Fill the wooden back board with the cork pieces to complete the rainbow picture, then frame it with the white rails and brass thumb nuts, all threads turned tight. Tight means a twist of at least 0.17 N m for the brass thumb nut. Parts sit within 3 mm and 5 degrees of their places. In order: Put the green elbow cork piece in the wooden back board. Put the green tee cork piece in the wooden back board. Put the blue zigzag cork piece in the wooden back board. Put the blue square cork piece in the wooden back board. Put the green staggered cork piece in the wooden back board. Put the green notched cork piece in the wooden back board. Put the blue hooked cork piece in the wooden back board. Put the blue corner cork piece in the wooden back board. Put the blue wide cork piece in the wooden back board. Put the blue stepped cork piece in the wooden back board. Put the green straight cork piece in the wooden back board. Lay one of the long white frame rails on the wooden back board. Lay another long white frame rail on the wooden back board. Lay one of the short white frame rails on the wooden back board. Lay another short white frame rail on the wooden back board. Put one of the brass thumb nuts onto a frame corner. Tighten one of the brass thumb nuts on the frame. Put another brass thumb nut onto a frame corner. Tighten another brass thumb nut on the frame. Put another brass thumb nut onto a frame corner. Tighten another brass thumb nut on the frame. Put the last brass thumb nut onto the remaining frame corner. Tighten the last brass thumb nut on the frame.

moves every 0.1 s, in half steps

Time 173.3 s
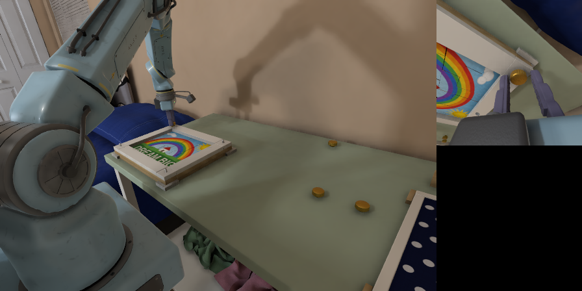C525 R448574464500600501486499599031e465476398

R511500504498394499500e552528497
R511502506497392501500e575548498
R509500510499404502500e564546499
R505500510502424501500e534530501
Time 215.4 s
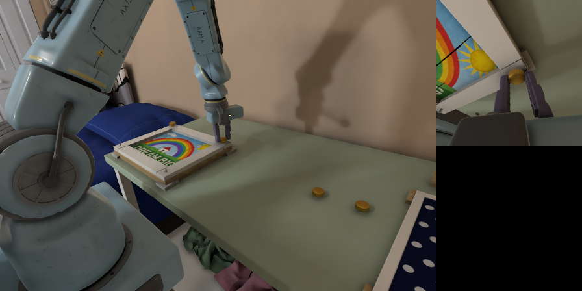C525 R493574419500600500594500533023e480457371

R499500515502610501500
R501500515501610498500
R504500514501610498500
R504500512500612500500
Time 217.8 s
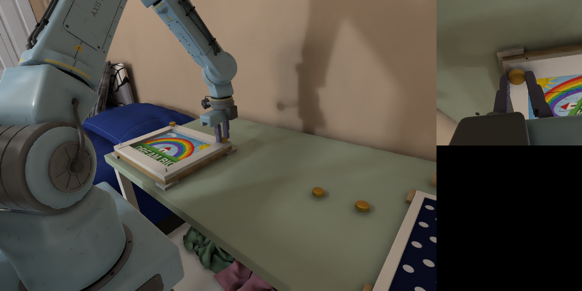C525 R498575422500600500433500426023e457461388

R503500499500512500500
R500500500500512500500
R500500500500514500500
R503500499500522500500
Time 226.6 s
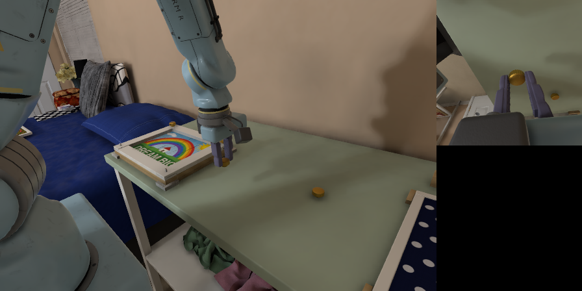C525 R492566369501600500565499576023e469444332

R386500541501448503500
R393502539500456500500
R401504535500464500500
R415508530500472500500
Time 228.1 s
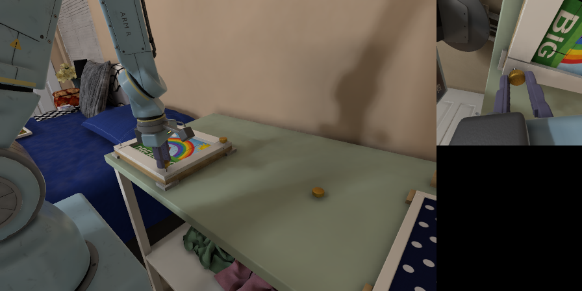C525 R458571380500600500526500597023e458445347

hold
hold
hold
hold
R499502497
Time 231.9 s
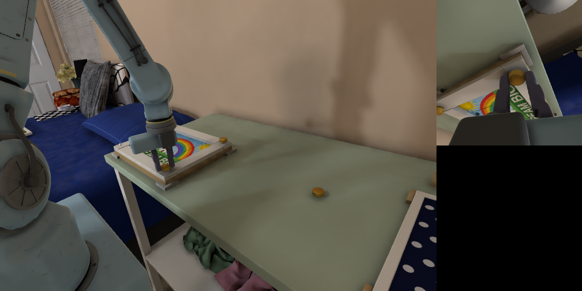C525 R462574384500600500407500464023e429449367

R500500489500610500500
R499500491500592500500
R498500493500564500500
R503500499500512500500
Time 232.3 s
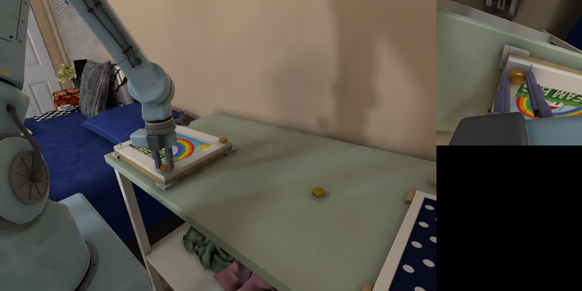C525 R462574382500600500404500528023e422452370

R505500504500460500510
R506500508500422500508
R504500512500398500500
R500500513500390500500
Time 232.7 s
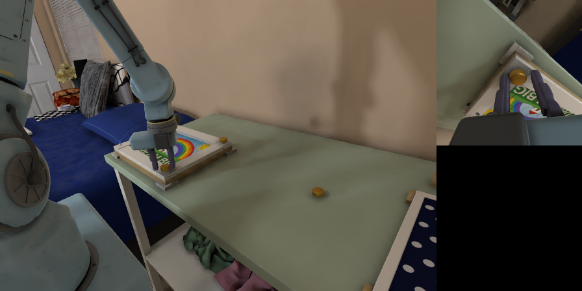C525 R462574383500600500402500482031e428450368

R495498513500388500500
R492498512500388500500
R490500509500390500500
R490500505500390500500
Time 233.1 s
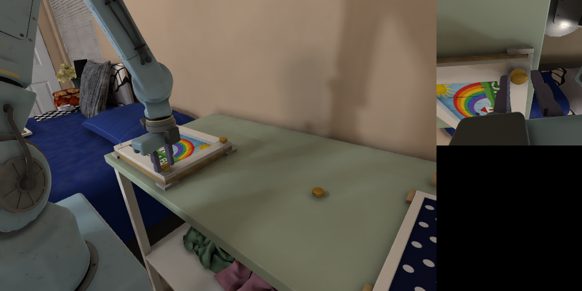C525 R461573386500600500449500414031e435448364

R488500504500390500500
R485500501500390500500
R486500497500392500500
R487500495500390500500
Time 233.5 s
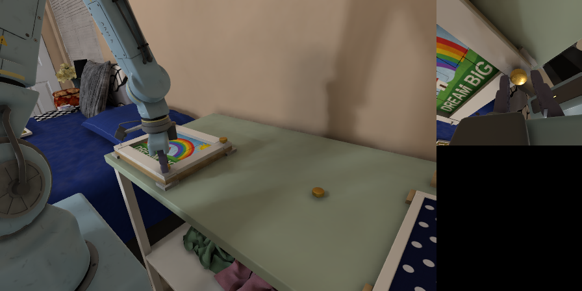C525 R458573386500600500531500405031e440446360

R489500494500392500500
R491500490500392500500
R493500489500390500500
R496500488500390500500
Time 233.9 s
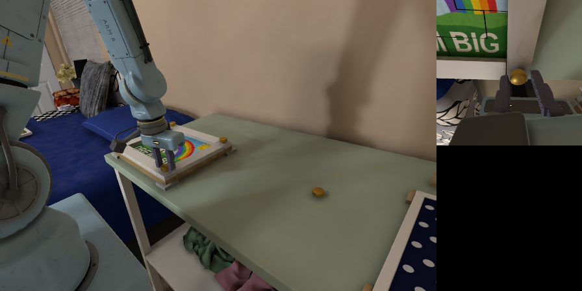C525 R456573384500600500591500459031e445446357

R496500486500390500500
R501500485500390500500
R503500486500390500500
R506500487500392500500
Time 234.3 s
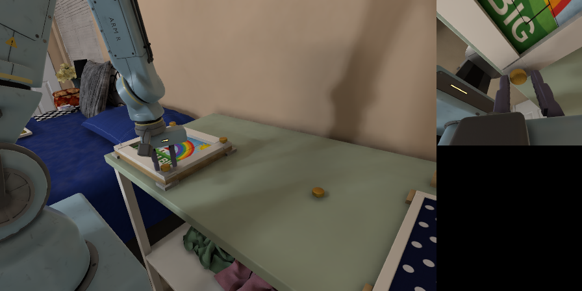C525 R456573381500600500591500541031e451445353

R508500490500390500500
R511500493500390500500
R513500494500390500500
R512500496500390500500
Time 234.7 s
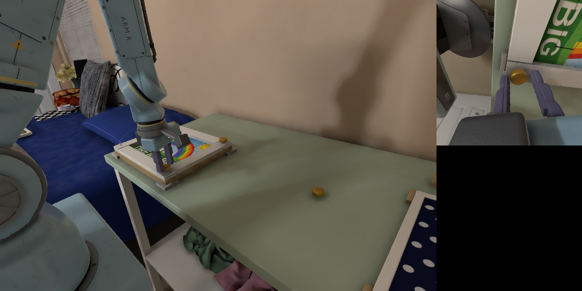C525 R458573380500600500529500596031e458446349

R513502498500390500500
R514502503500392500500
R513500505500394500500
R508500507499412502500
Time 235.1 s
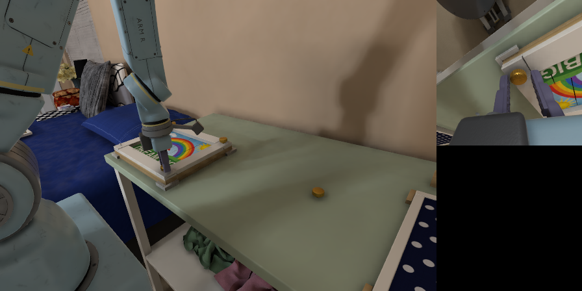C525 R461573380501600501449500586031e467448346

R504500506499434502500
R501500504500464500500
hold
hold
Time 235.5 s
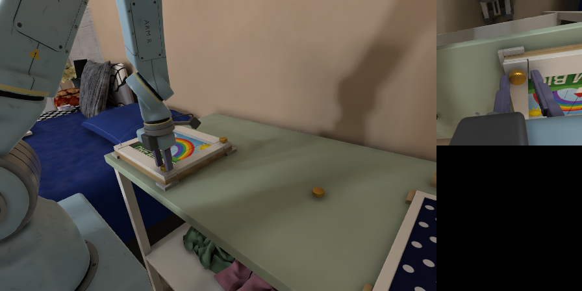C525 R461573381500600501425500566031e470449344

hold
R498500499500526500489
R494500498500554500500
R491500497500582500500
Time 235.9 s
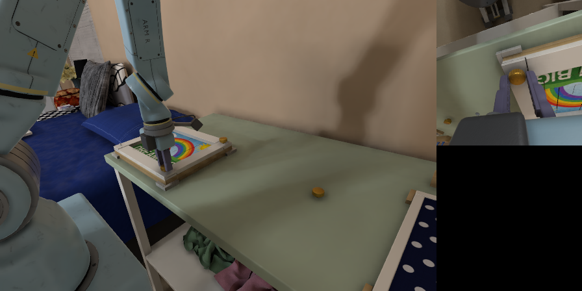C525 R461573381500600501440500580023e468448345

R489500496500600500500
R488500498500610500500
R487500500500612500495
R489500502500612500500
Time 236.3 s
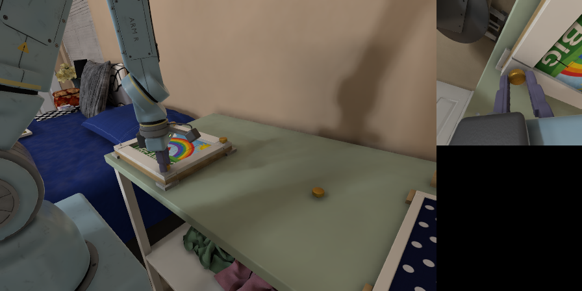C525 R459573380500600500505500600023e461446349

R490500505500610500500
R491500507500612500500
R492500510500612500500
R494500511500610500500
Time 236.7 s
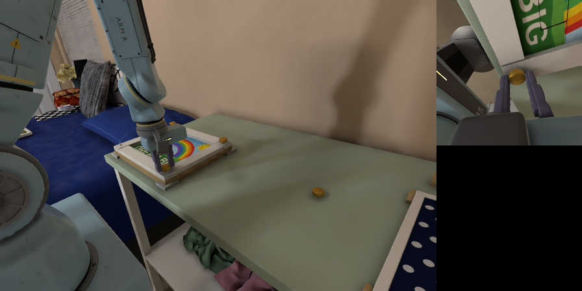C525 R457574381500600500584500554023e454446353

R498500512501610498500
R500500513500612500500
R502500511500612500500
R504500512500610500500
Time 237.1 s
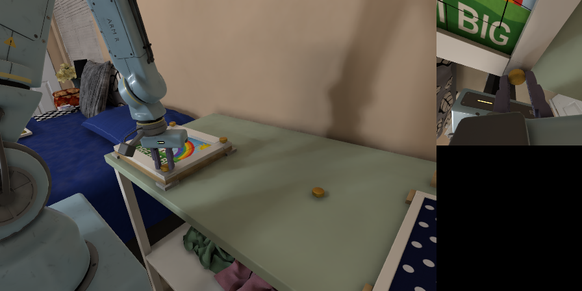C525 R456574383499600500599501483023e448446356

R507500511500610500500e468502519
R508500507500610500500e468502519
R509500505500610500500e473504516
R509500503500610500500e476504515
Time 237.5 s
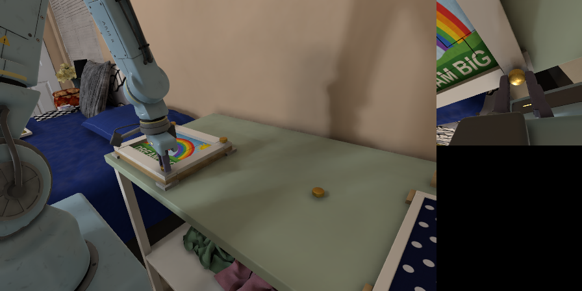C525 R458574385500600501543501410023e441446360

R510500501498608499500
R511500500500610500500
R510500497500610500500
R509500493500610500500
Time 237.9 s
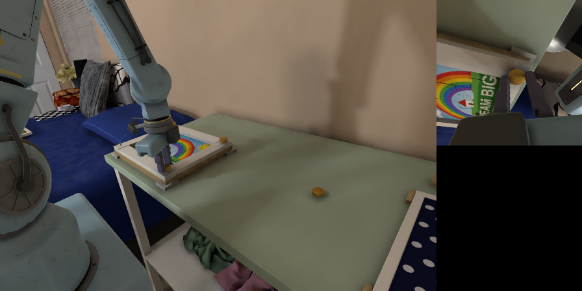C525 R460574385500600500462500408023e436447363

R507500492500610500500
R506500489499610502500
R506500489499608502500
R502500488499610502500
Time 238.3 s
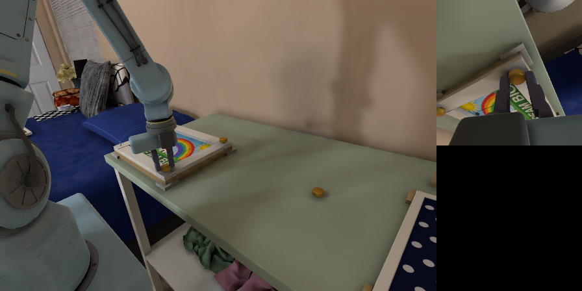C525 R462574384500600500406500467023e429449367

R500500489500608500500
R499500491500590500500
R498500493500562500500
R501500498500510500500
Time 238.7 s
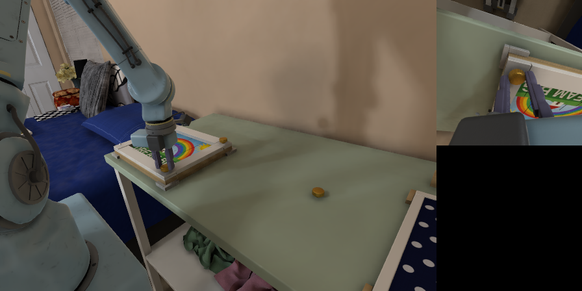C525 R462574382500600500405500532023e422452371

R503500503500458500510
R504500508498420499507
R502500511498398499500
R498500512500390500500
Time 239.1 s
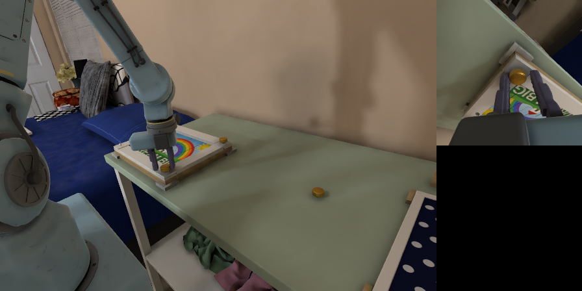C525 R462574383500600500402500481030e427450368

R496500511500390500500
R494498511500392500500
R490500509500392500500
R489500507500390500500
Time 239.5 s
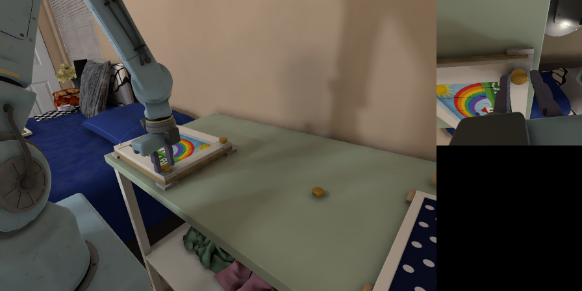C525 R461574386500600500449501414030e435448364

R486500504500390500500
R487500502500390500500
R488500498498390499500
R487500495498390499500
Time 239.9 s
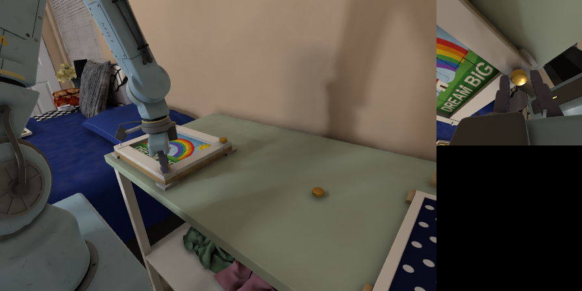C525 R458574386500600501521500402030e440447361

R487500494500390500500
R491500490500390500500
R493500489500390500500
R494500487500392500500
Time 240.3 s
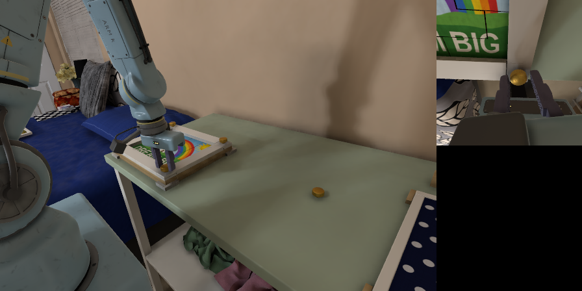C525 R456574384500600500587500451030e445446357

R498500487500392500500
R500500487500390500500
R503500486500390500500
R506500487500392500500
